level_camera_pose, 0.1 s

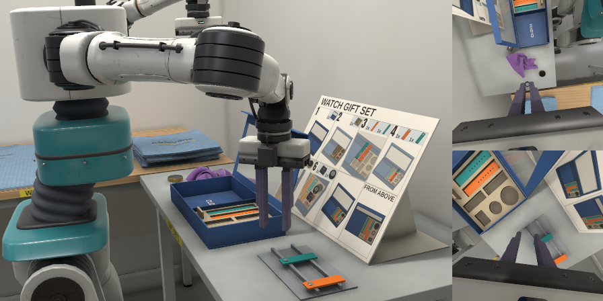R 80 375 942, -1 100 -2, 90 0 -44, 36. L -76 134 1483, 0 100 0, -95 0 -32, 12. Base. Camera 447, -1 23 97, 100 4 0
R520594485499600498590500456036 L481533621500600500405500468012 B500500500

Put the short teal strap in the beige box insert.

R525595479499600499567500426036
